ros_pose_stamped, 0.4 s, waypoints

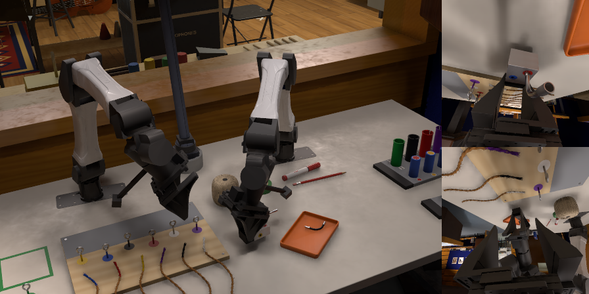R 401 -111 140, 8 61 -79, -100 2 -8, 75. L 417 48 33, 10 -45 -89, 98 21 0, 35. Camera 1394 -295 856, -84 24 -49, 30 95 -4
right_pose: {position: {x: 0.4011, y: -0.1112, z: 0.1395}, orientation: {x: -0.670, y: 0.668, z: 0.199, w: 0.256}}
right_gripper: {position: 0.0750}
left_pose: {position: {x: 0.4170, y: 0.0481, z: 0.0327}, orientation: {x: 0.610, y: 0.756, z: -0.147, w: 0.185}}
left_gripper: {position: 0.0346}

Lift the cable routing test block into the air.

right_pose: {position: {x: 0.4151, y: -0.0759, z: 0.1330}, orientation: {x: -0.724, y: 0.612, z: 0.228, w: 0.223}}
left_pose: {position: {x: 0.4162, y: 0.0480, z: 0.0180}, orientation: {x: 0.610, y: 0.756, z: -0.148, w: 0.184}}
left_gripper: {position: 0.0245}
